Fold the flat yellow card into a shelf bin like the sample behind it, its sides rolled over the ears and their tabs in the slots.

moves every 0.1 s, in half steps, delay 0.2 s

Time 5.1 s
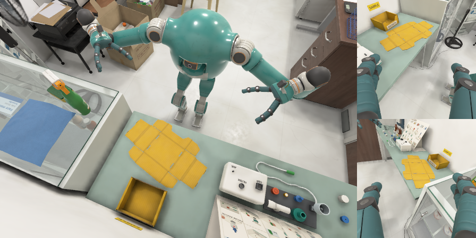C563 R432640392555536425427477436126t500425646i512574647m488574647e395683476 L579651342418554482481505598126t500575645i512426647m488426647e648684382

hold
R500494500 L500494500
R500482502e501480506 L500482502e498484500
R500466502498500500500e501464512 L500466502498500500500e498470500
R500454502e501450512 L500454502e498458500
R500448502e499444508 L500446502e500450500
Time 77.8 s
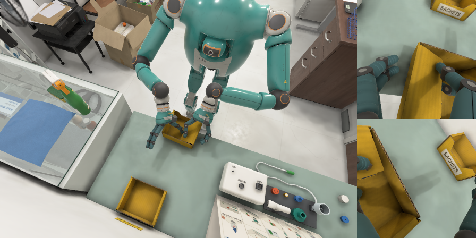C563 R488688316510565425428453449126t500400627i512601630m488602629e451675423 L522690320468569435405479524069t500545645i512459647m488459647e614661355

L497506494t500498500
L500504496500500498500
Lt500498500
hold
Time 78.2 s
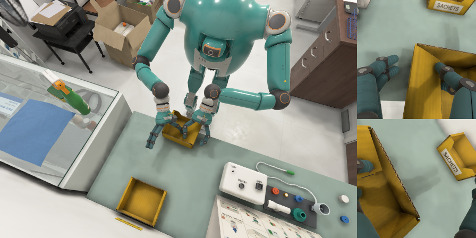C563 R488688316510565425428453449126t500400627i512601630m488602629e451675423 L521691319469568433406490533067t500543646i512459647m488459647e613659354

Lt500499500i500503500m500503500
L499506494500504496500t500500499i500505500m500505500
L497510492497508492500
L497510490495510490500i500505500m500505500
Rt500493494 L497510492495510488500t500500501i500505500m500505500
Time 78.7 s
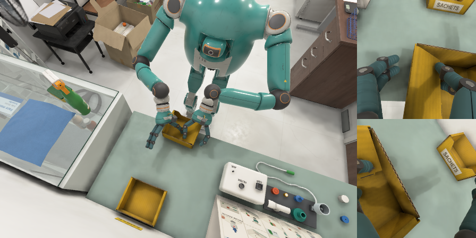C563 R488688316510565425428453450126t500400627i512601630m488602629e451675423 L521691319469568434406491534065t500543646i512462647m488461647e613658354

L497508492497510490500t500500501i500505500m500505500
L499508494497508492500i500505500m500505500
Rt500494494 L503506494i500505500m500506500
L502506496500502496500i500506500m500506500
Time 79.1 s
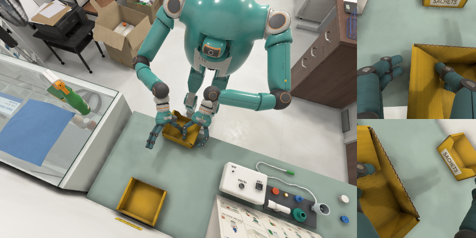C563 R488688316510565425428453449126t500399627i512601630m488602629e451675423 L520692318469568434409498541060t500544645i512467647m488467647e613657353

L502504496500502496500i500506500m500506500
Rt500494494 L502504496i500506500m500506500
L504504496498502498500i500506500m500506500
Li500506500m500506500
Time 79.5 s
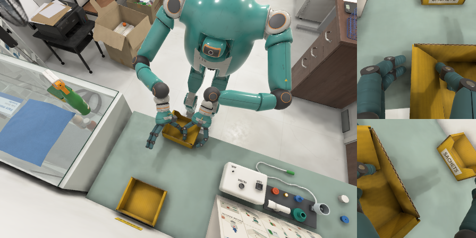C563 R488688316510565425428453449126t500400627i512601630m488602629e451675423 L520693317469568434410501543055t500544646i512473647m488473647e613656353

L502504496500502498500t500499500i500506500m500506500
Rt500494495 L502504496500502496500t500500499i500506500m500506500
L504504496500502496500t500500499i500506500m500506500
L504504496500502498500t500499500i500506500m500506500
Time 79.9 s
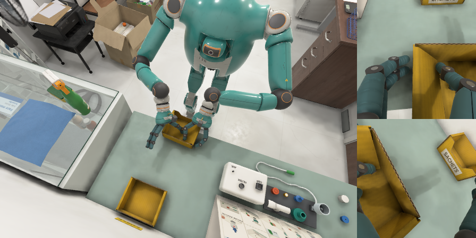C563 R488688316510565425428453449126t500400627i512601630m488602629e451675423 L521693317469568434411503545047t500545646i512480647m488481647e614656353

Rt500495495 L504502498500500502500i500506500m500506500
L504502498502496504500t500499501i500506500m500506500
L504502496505490508500t500499500i500506499m500506499
Rt500495495 L502502496505486512500t500499500i500506499m500506499
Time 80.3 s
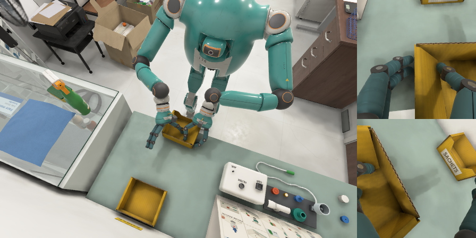C563 R488688316510565425428453449126t500400627i512601630m488602629e451675423 L521693316469568434411504546042t500546645i512487647m488487647e614656352

L502502496506486515500t500495500i500503499m500503499
L502502498508486515500t500483499i500509496m500510496
L502500498507486513500t500477497i500513493m500514493
L500500498505484514500t500483498i500510495m500512494
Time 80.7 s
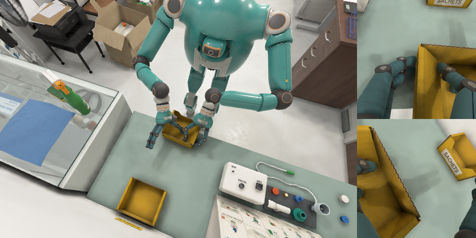C563 R488688316510565425428453449126t500400627i512601630m488602629e451675423 L522693316469568434408497539038t500547645i512493647m488492647e615658354

L498500498506484515500t500489498i500509495m500514492
L498498500506486515500t500491498i500509495m500516491
L498496500505490514500t500488497i500510494m500518490
L496494500505492510500t500485496i500510495m500519489
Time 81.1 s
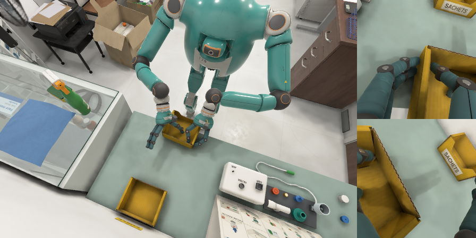C563 R488688316511565425428453449126t500401627i512601630m488602629e451675423 L523694316470568433405484526018t500533644i512500643m488495645e615661355

L496494500503494508500i500509495
L496492498503494508500t500479494i500515494m500527487
L496492498501494508500
L496492498501496506500i500514494m500528486
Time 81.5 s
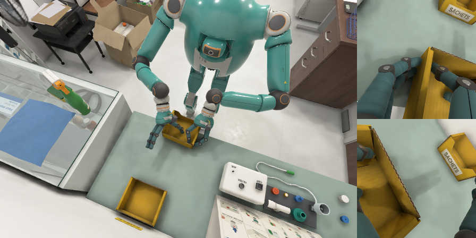C563 R488688316511565425428453449126t500400627i512601630m488602629e451675423 L523694315470569434405477519016t500532644i512502642m488495645e615663356

L496492498
L494492499500498504500t500478493m500527484
hold
hold
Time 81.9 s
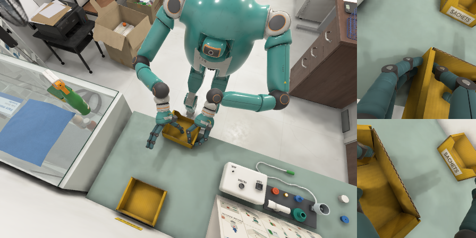C563 R488688316510565425428453449126t500400627i512601630m488602629e451675423 L524694315470569434405474516014t500531644i512505643m488497647e615663356

hold
L492492501501498506500
L492492501501498508500t500481494i500510494m500527483
Rt500494495 L492492501501498508500
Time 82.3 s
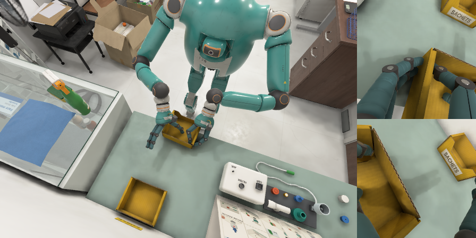C563 R488688316510565425428453449126t500400627i512601630m488602629e451675423 L524694315471569434405474515011t500529644i512505643m488498647e615663356

hold
hold
Li500509495m500528482
hold
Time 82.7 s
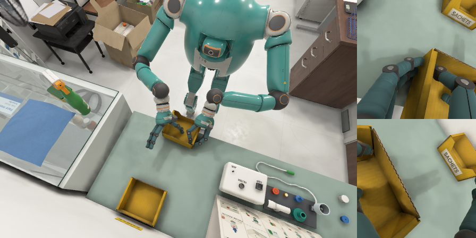C563 R488688316510565425428453449126t500400627i512601630m488602629e451675423 L524694315470569434405472513010t500528644i512506643m488498647e615664357

hold
L490494501495512492500
Rt500495496 L490498501490522481500i500508496
L488500503488528477500
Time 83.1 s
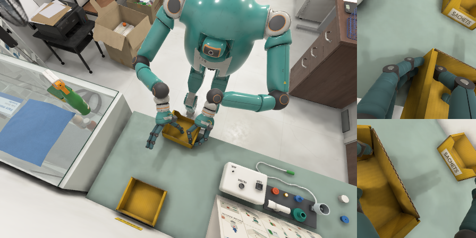C563 R488688316510565425428453449126t500400627i512601630m488602629e451675423 L524694315470569434405472513009t500528644i512506643m488498647e615664357

L488504505488528477500
Rt500496496 L490506505492522481500
L490506505497514488500i500511494m500524484
L488504505502502500500
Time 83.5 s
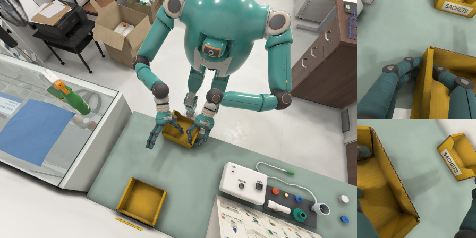C563 R488688316510565425428453449126t500400627i512601630m488602629e451675423 L524694315470568433405489531008t500528644i512505644m488501645e615659354

L488504505507492511500
L488502505510488515500
L488498505508488517500
L488496505508488515500
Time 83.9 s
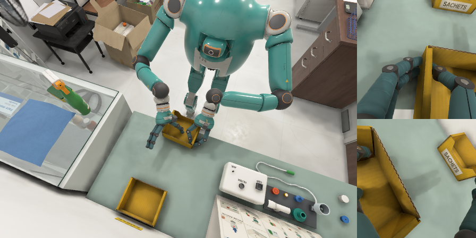C563 R488688316511565425428453449126t500401627i512601630m488602629e451675423 L524694315470568433406490531008t500527644i512504644m488501645e615659354

L488494505505490512500t500486495
L490494503503496508500i500508496
Rt500497497 Li500507496m500525483
L492494503500500504500t500485495i500506497
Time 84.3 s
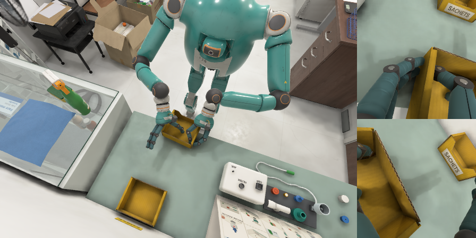C563 R488688316511566425428453449126t500399626i512601630m488602629e451675423 L523694315471569433404480521005t500526643i512507643m488501646e615662355

hold
hold
L492496503495510492500
L494498503492520483500
L494500503490526479500
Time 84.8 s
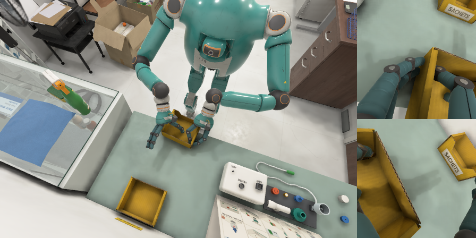C563 R488688316511566425428453449126t500399626i512601630m488602629e451675423 L523694315470569434405479521005t500526643i512507643m488501646e615662356

Rt500498498 L494502503492526479500t500480494i500508496
L494504505492524479500
L494506505494520483500
L496508504497512488500t500481493i500512494m500521486
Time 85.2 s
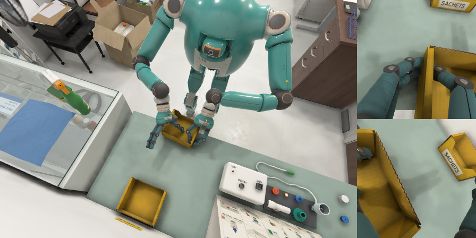C563 R488688316511565425428453449126t500399626i512601630m488602629e451675423 L523694315470568433406493535004t500526643i512506644m488504645e615658354

hold
Li500513493
L497508506502504498500
hold
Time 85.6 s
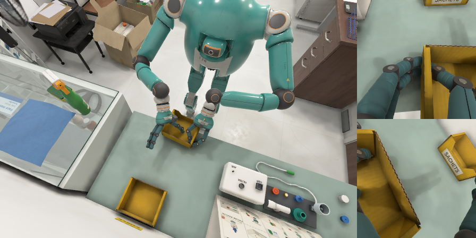C563 R488688316511565425428453449126t500399626i512601630m488602629e451675423 L523693315470567433410503544004t500525644i512504645m488505644e615656353

Lt500486495i500511494m500515490
L498504504t500495499i500504498m500505497
L500496504t500501500i500499500m500499500
L503478506504496504500t500502500i500498500m500498500
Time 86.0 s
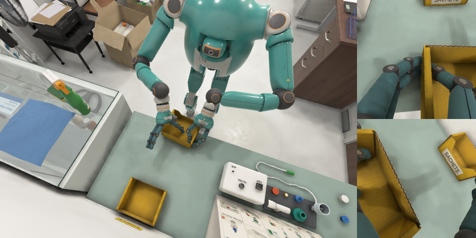C563 R488688316511566425428454449126t500399626i512601630m488602629e451675423 L523693315469567433411504544004t500525644i512504645m488505644e615656353

L505458512507490509500t500503500i500497500m500497500
L514438517508484515500t500504500i500496500m500496500
L524436522508482517500t500513500i500480500m500481500
L534464519505488512500t500514501i500475501m500476501
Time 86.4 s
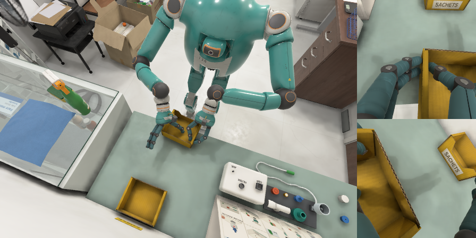C563 R488688316511565425428453449126t500398626i512601630m488602629e451675423 L524687317469568434408498540010t500529644i512501645m488501645e616654352

L536496514t500509501i500478501m500473502
L525508505t500502501i500482501
Lt500497500
Lt500495500m500495500
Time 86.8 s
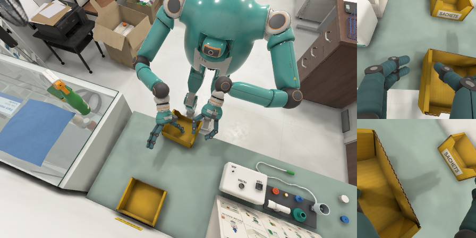C563 R488688316511565425428453449126t500399626i512601630m488602629e451675423 L531681321469568434406490533047t500541645i512478646m488476646e621653352

Lt500494500
Lt500493500
Lt500495500
L498502496
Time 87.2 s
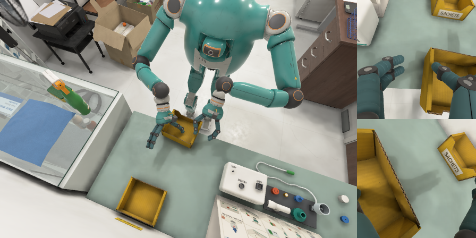C563 R488688316511565425428453449126t500399626i512601630m488602629e451675423 L531681321469568434406490533050t500536645i512469647m488469647e622653352

hold
Rt500499499
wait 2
L498506498500504500500
Rt500499499 L498510498500506500500
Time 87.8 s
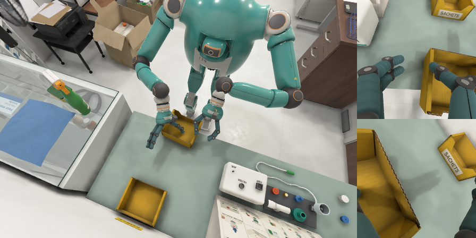C563 R488688316511565425428453449126t500398626i512601630m488602629e451675423 L531681321469568434406490533046t500532645i512469647m488469647e622653352

L498514498
L500514496
L500522498502502502500
L502530498
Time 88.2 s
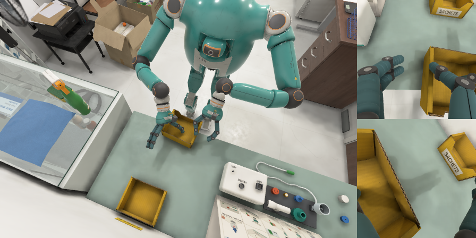C563 R488688316511565425428453449126t500398626i512601630m488602629e451675423 L531683321468568434407490536046t500532645i512469647m488469647e623654352

L506542497502500498500
L506550497
Rt500498499 L506548497
hold
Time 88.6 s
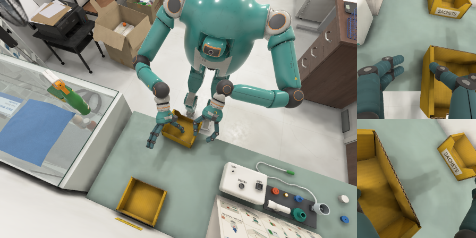C563 R488688316510565425428453449126t500399626i512601630m488602629e451675423 L530684321464566434408487537046t500533645i512469647m488469647e625655354

Lt500499502
hold
L508540497
L506522497t500499503
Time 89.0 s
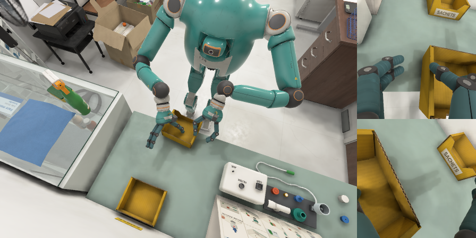C563 R488688316510565425427453450126t500398626i512601630m488602629e451675423 L530685321463565434408485537046t500532644i512469647m488469647e625656354

L504496498
R498514496 L508468497
R495502494 L514444495497502492500
R491490487 L529438491493514491500t500499499
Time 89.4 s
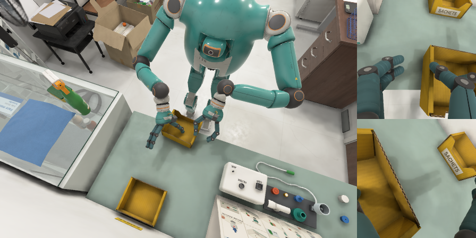C563 R488688316511566425427454449126t500398626i512601630m488602629e451676423 L531683321465568435408488536047t500533647i512469647m488469647e625655353

R481480476 L539456488490526485500
R476484458t500501501 L535476488491524487500
R468496445498500504500 L525488491495518492500t500501499
R468504441
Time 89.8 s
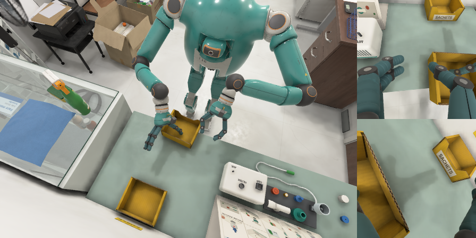C563 R485685312508564424429450450126t500397625i512601630m488602629e451674421 L537672319463567436412497548045t500531646i512469647m488469647e631646351

R472504441 L504502498500502498500
R472506443
R472506445
R482504464
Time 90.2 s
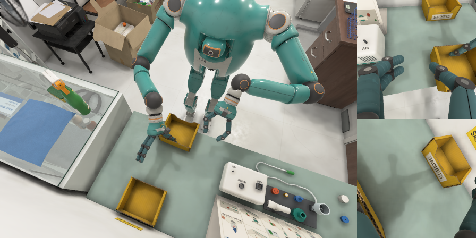C563 R479685301507564424430449450126t500397626i512601630m488602629e453669414 L539670318461567437415500553046t500532646i512469647m488469647e636643352

R492504483
R497506494
hold
hold
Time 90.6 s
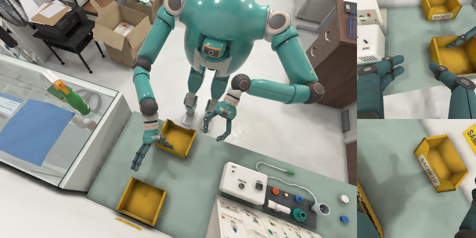C563 R475684293507564424430449451126t500397626i512601630m488602629e456665409 L539670318461567437415500552046t500532645i512469647m488469647e636643352

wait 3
R498506502 L500504502
R498508502
hold
hold
